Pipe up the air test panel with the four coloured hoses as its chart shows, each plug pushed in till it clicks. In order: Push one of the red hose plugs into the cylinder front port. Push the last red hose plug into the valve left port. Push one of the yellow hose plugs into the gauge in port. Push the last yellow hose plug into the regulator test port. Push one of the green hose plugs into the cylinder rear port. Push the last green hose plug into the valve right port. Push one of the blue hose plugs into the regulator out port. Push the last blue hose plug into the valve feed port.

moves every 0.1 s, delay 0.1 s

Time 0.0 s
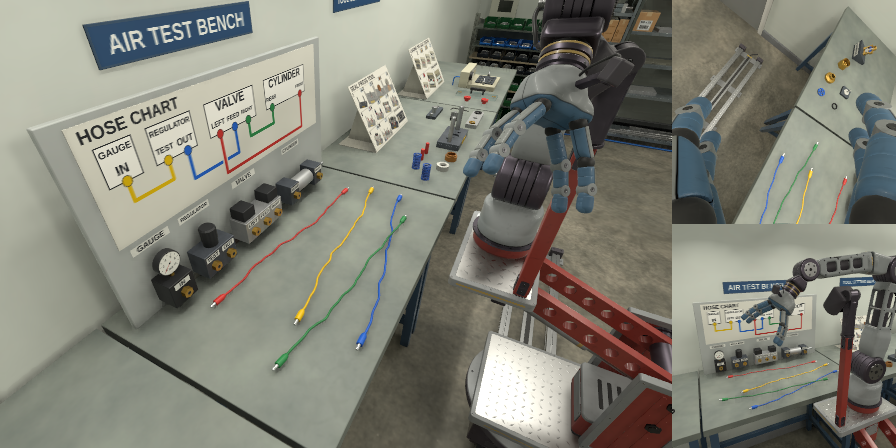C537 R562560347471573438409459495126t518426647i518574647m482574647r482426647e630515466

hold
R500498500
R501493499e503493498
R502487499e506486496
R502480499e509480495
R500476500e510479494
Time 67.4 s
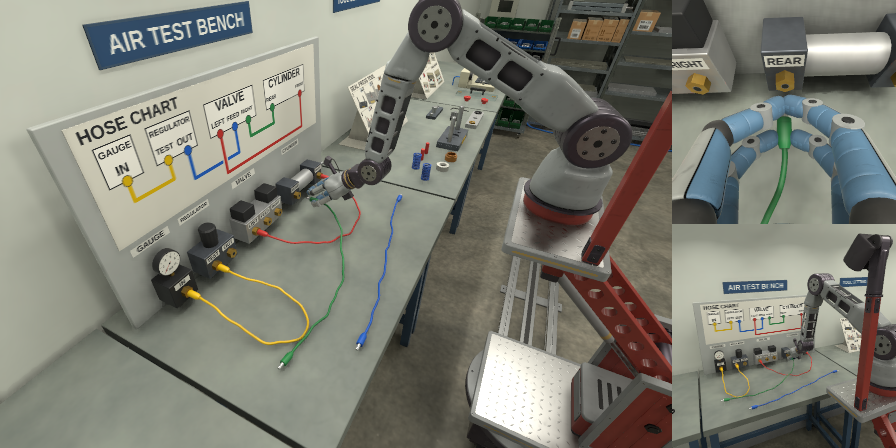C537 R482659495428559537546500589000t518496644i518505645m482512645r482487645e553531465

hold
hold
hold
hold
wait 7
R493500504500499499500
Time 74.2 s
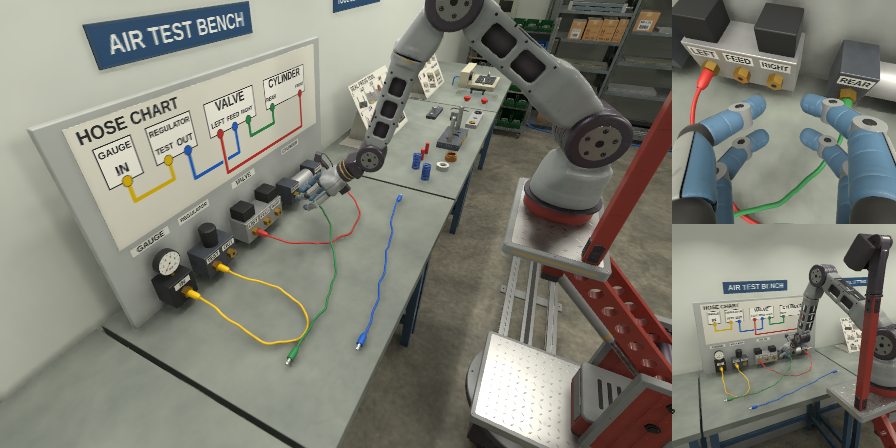C537 R477649474426565515518498598030t518477646i518523647m482523647r482477647e558521459

R499498449499480496500
R499498449499480496500
R499499449499480496500
R499500448499480497500
R499501448498481498500
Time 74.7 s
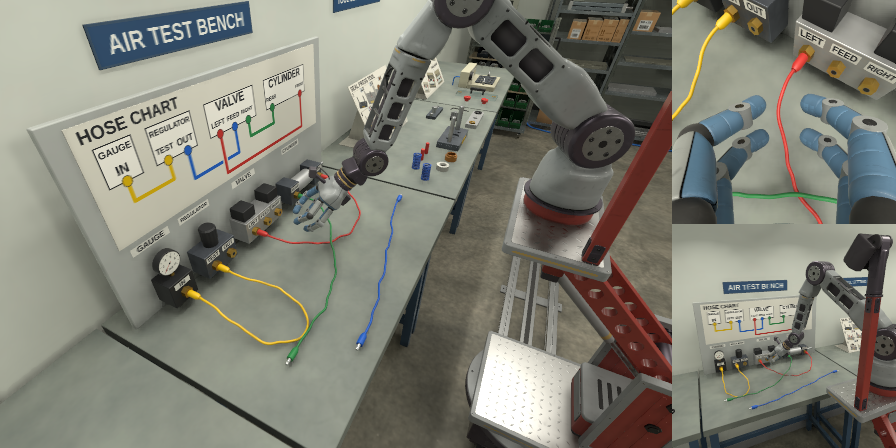C537 R477648446430570489483498599030t518477646i518523647m482523647r482477647e559518450

R499502448498481499500
R500504448498480500500
R500506448498480501500
R500507448497480501500
R500508449497480502500
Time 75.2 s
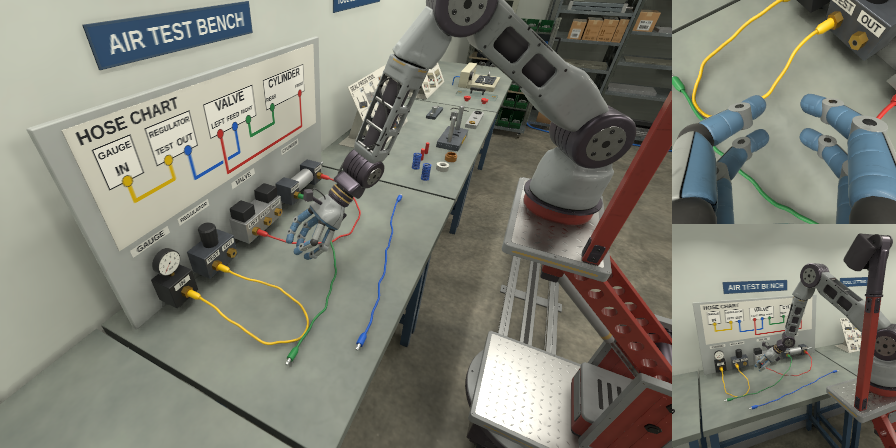C537 R477650417438570464450501587030t518477646i518523647m482523647r482477647e557520441

R501509450497481503500
R500510450496481503500
R500510449496481503500
R500510450496481503500
R500510450496481503500
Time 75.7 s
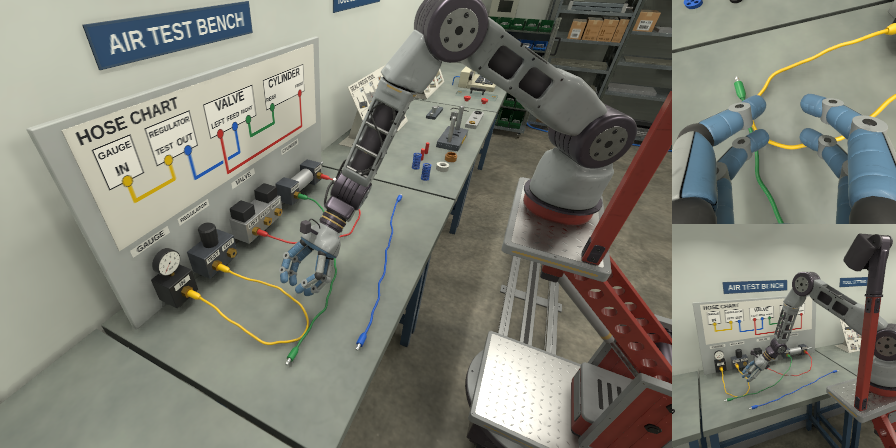C537 R478655390452565441423502564030t518477646i518523647m482523647r482477647e552529433

R500510453496482503500
R500509457497484503500
R500507467498487503500
R500504478498491502500
R500502489
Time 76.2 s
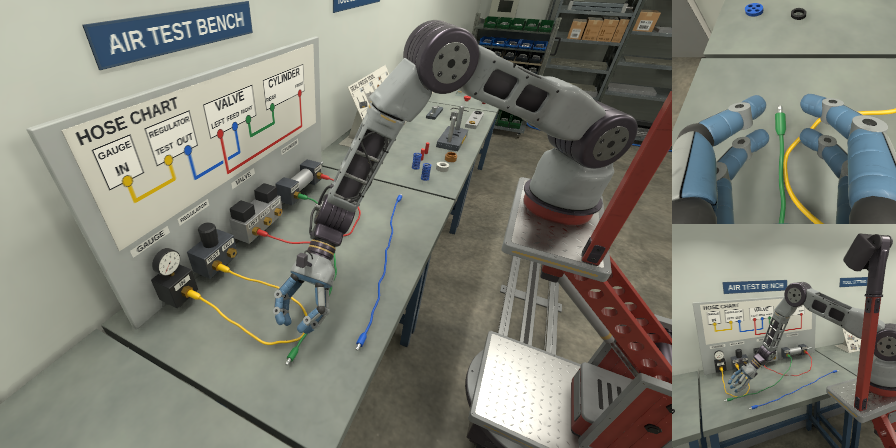C537 R479659368468560427408500540030t518477646i518523647m482523647r482477647e547540424

hold
hold
hold
hold
R498508495498500501500t500501500i500498500m500498500r500502500
R496516491495501502500t500504500i500495500m500495500r500505500
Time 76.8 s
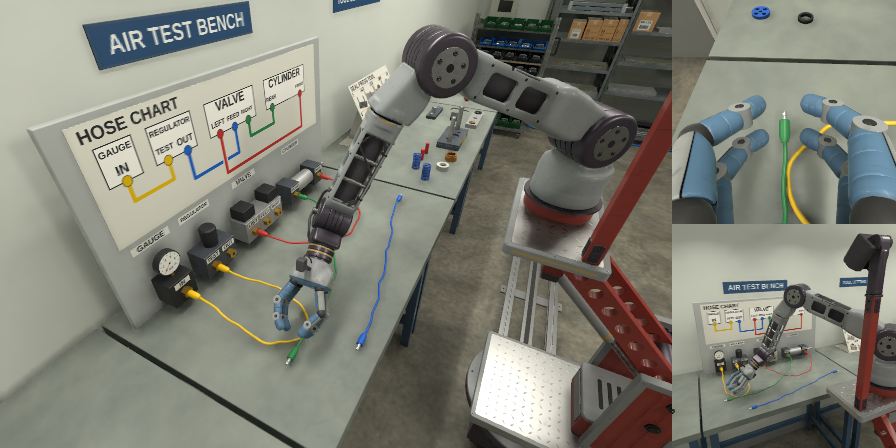C537 R479659366469559425408500538030t518477646i518523647m482523647r482477647e547542423

R496523489495501502500m500495500r500505500
R497522491495501502500t500504500i500496500m500496500r500504500
R498521493t500503499i500495498m500495498r500506498
R499518497t500510496i500484494m500484494r500516494
R500510499t500502500i500498500m500498500r500502500
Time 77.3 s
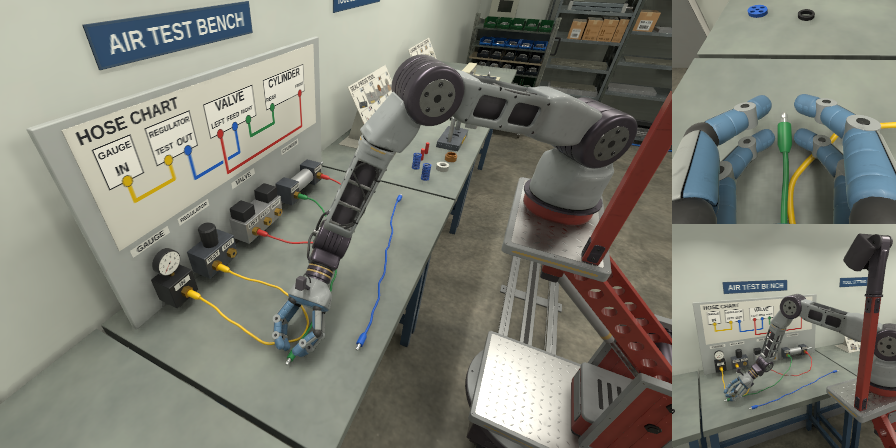C537 R477670361466552422408500540018t518482646i518516646m482516646r482484646e543554420

R501505500t500501502i500499502m500504502r500496502
Rt500499503i500502503
R500501500t500503501i500498501
Rt500505500i500496500
Rt500506500i500495500
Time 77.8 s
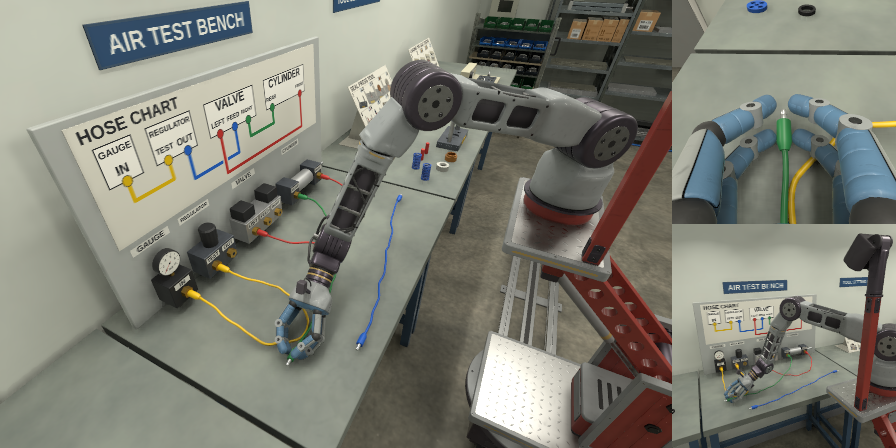C537 R477672361466552422408500540008t518487647i518511646m482515646r482484646e542556420

Rt500505500i500495500r500499500
Rt500505500i500495500
Rt500505500i500495500
Rt500506500i500495500
Rt500507499i500494499
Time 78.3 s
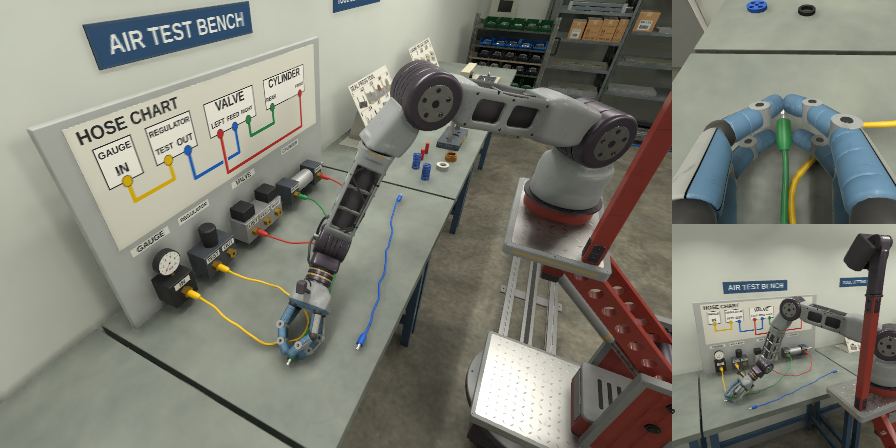C537 R477672361466552422408500540000t519493648i518507648m482515646r482484646e542556420

Rt500509495i500488494m500491497r500509497
Rt500519489i500472484m500476489r500525489
Rt500528481i500460471m500463479r500537479
R500499500t500529481i500458469m500462477r500537477
R500492500t500529481i500459469
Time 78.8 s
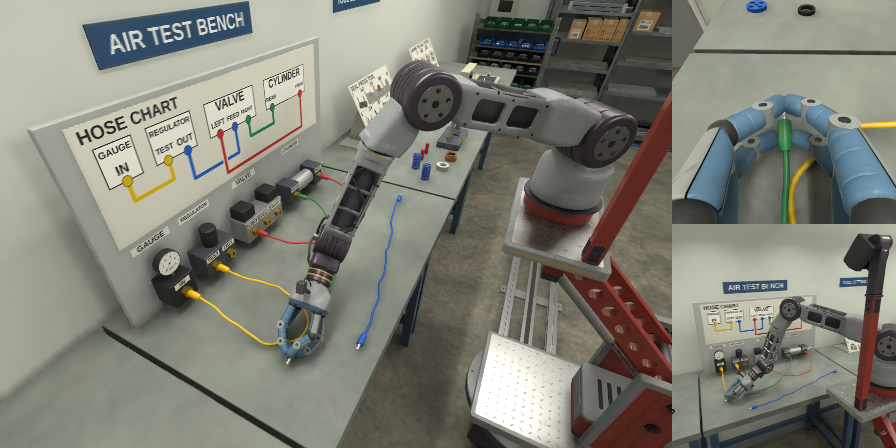C537 R477672361466552422408500540000t519496647i518506647m482513645r482488645e542556420

R500483503500502500500
R500475511501506499500
R500474521502510498500
R500479528503514497500
R499486532503517496500
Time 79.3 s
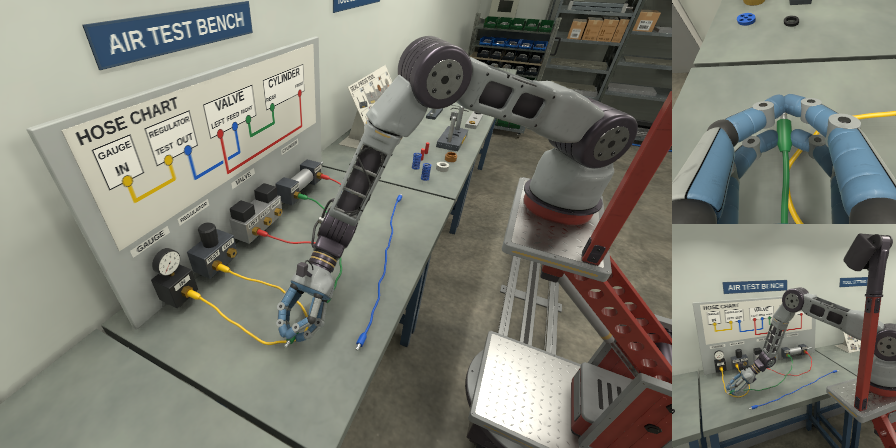C537 R477662368459554426413501549000t519496647i518506647m482513645r482488645e545546422

R499489534504518496500
R499490535504518496500
R500490534504518496500
R499491535504518496500
R499490535504518496500
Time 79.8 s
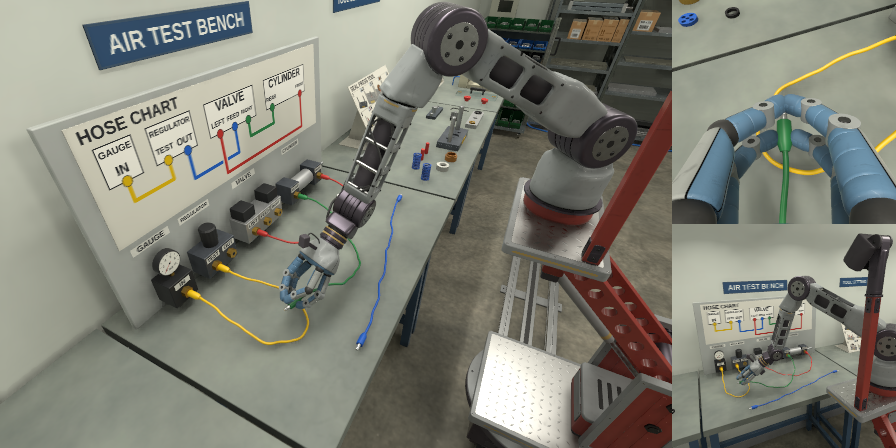C537 R476656386443562446433503574000t519496647i518506647m482513645r482488645e550533426

R499491536504518496500
R499492536504518497500
R499493537503518498500
R499494539502519499500
R499495540502519500500
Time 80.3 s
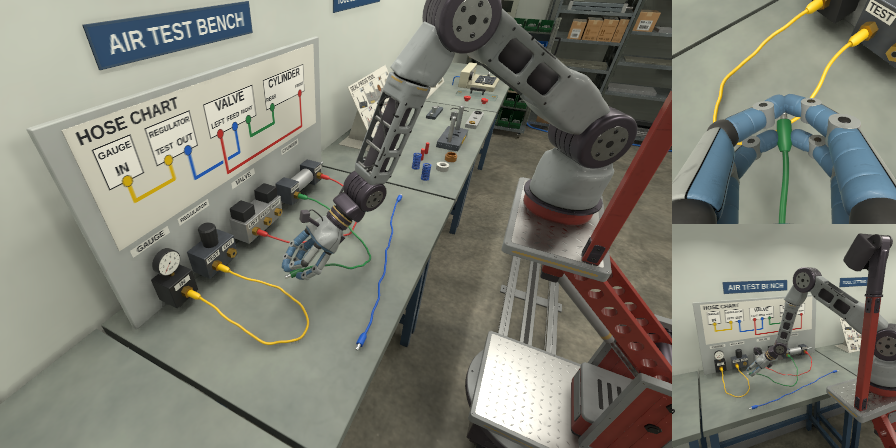C537 R475652406432567470461501592000t519496647i518506647m482513645r482488645e555524430

R499497541502519500500
R499498542502518501500
R500499543502519502500
R500500543501519502500
R500500543501519503500
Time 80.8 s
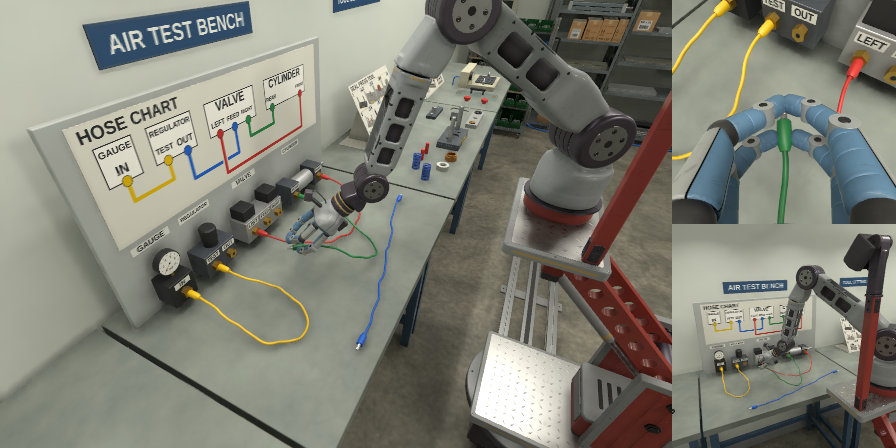C537 R474651429426567496494499600000t519496647i518506647m482513645r482488645e556522434

R500502544501518503500
R500502544501518504500
R500502543501519504500
R500501543501519504500
R499502543501518503500
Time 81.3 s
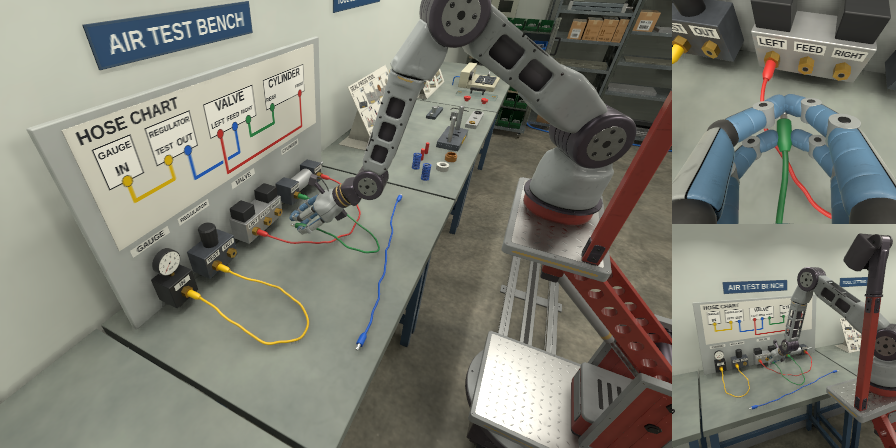C537 R474652453425562522527499596000t519496647i518506647m482513645r482488645e554524440

R494508539500515503500
R490514532500512502500
R489516521501507501500
R490514511
R493509504
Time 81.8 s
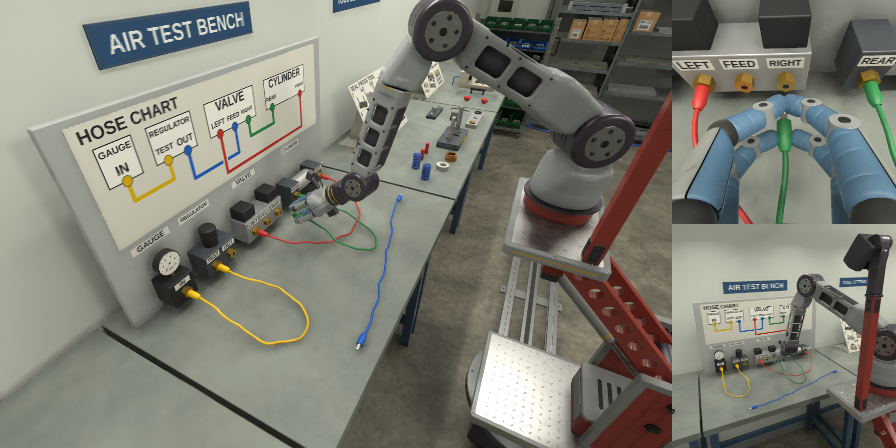C537 R470657470429559537546500589000t519496647i518506647m482513645r482488645e550531445

hold
hold
hold
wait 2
R494501504
R488501508499501499500
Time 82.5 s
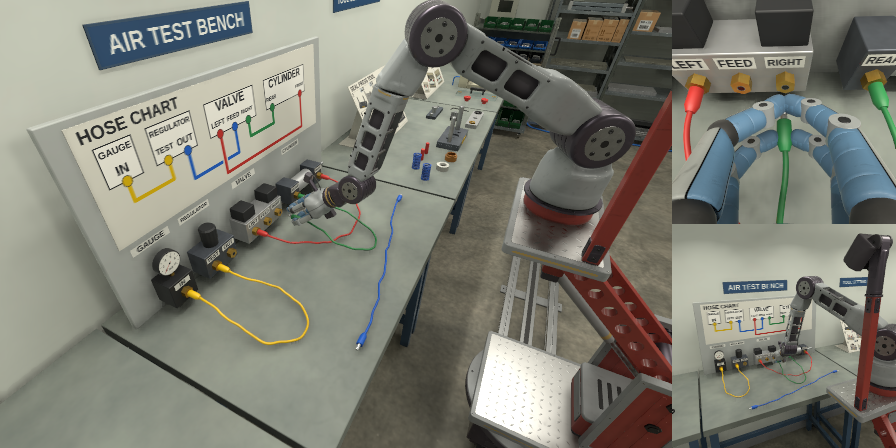C537 R469659470428559537546500589000t519496647i518506647m482513645r482488645e548534446

R486501509
R487500507499501499500
R490501506
R491501505
R492500504
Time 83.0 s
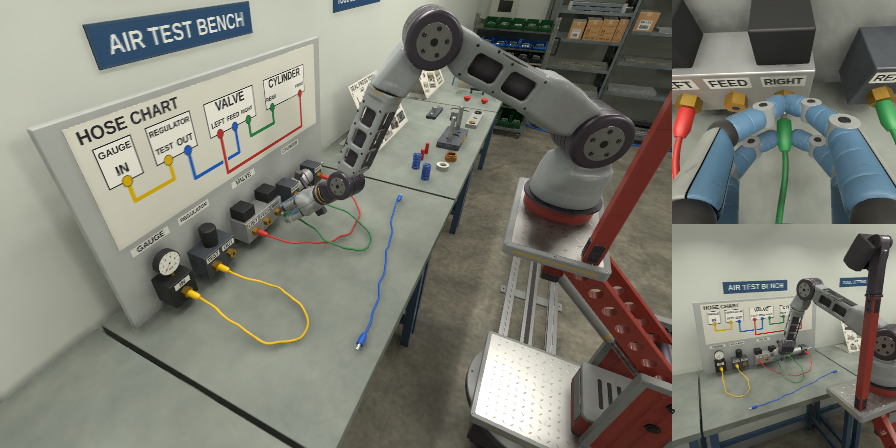C537 R462659474430561538547500588000t519496647i518506647m482513645r482488645e547536448

R493500504
hold
R496500502
hold
hold
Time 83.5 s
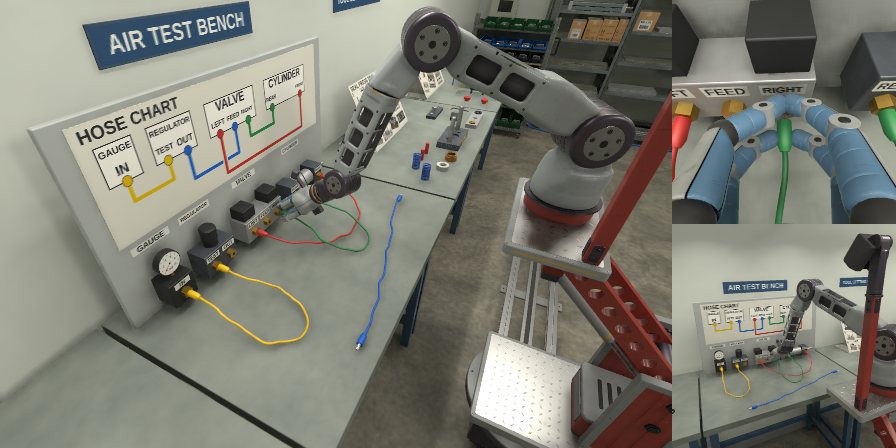C537 R460660475430561537547500588000t519496647i518506647m482513645r482488645e547537449

R499499500
R498499500
R496499502
R493499503501500501500
R492499504502500502500
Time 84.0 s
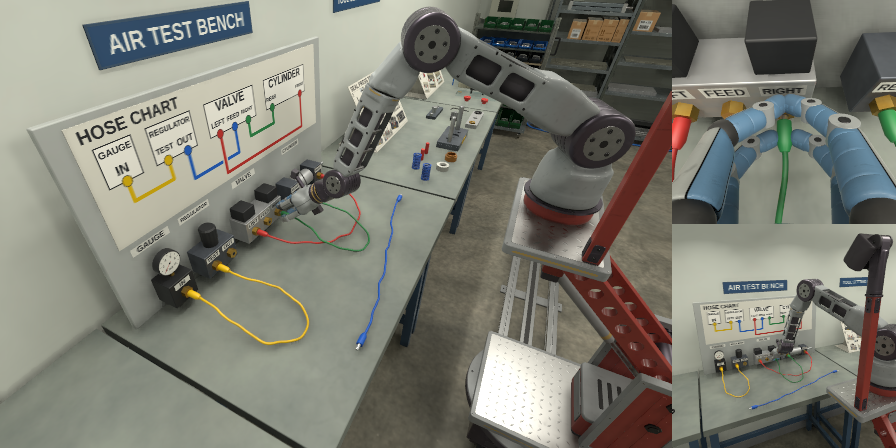C537 R460660476430561537547500588000t519496647i518506647m482512645r482488645e547537449

R491499504502500503500
R490499504502500504500
R491499504502500504500
R491499504
hold
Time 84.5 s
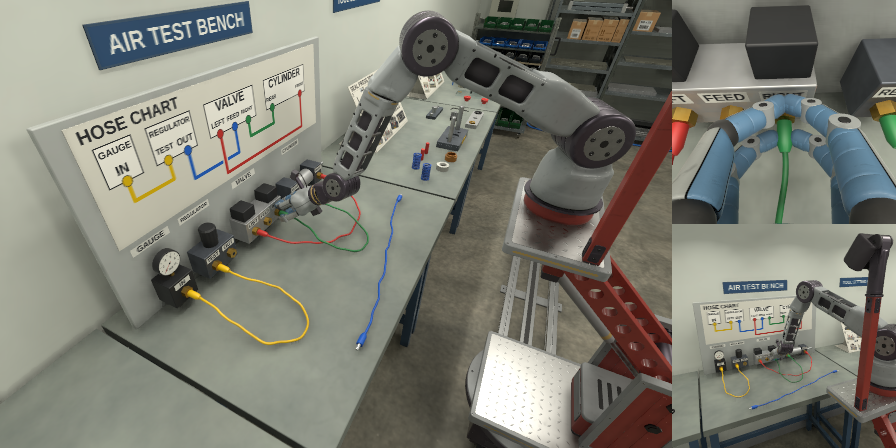C537 R459660476428558539547499588000t519496647i518505647m482513645r482488645e546539449

R494498502
R498498501
R501499499
R503500498
R503500498
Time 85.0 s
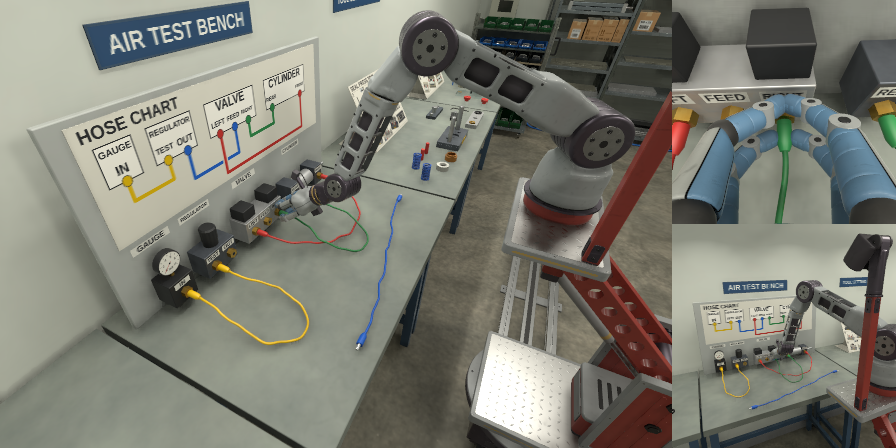C537 R459659476428557539547499588000t519496647i518505647m482513645r482488645e546539448

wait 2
Rt500525484i500463474m500467480r500533480
R501500499t500508493i500483488m500482491r500517491
Rt500488499i500508498m500503500r500497500
Rt500482500i500518499m500510501r500490501
Rt500484501i500518501m500511501r500489501
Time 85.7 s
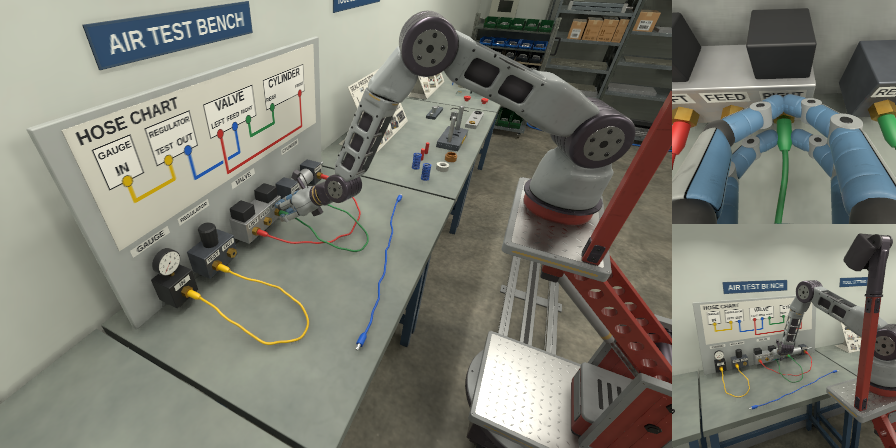C537 R459659476427556540547499588000t519493645i518505645m482514646r482486645e546539448

Rm500510501
Ri500505501m500504501r500496501
R500499500m500501500r500500501
R504493498m500499500r500501500
R509485494500499500500
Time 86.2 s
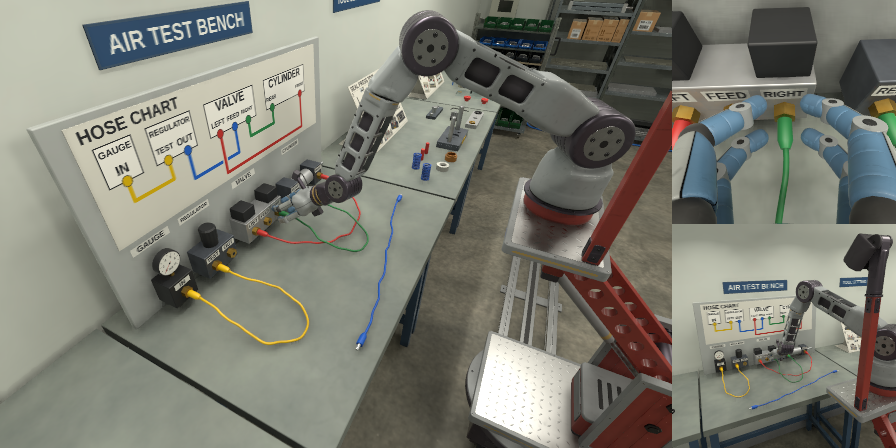C537 R460659475427556539547499588029t518477646i518523647m482524647r482476647e546539448

R516478485500495499500m500499500
R521477476499491497500
R523483468499486496500
R521492464499483495500
R519497463500482494500
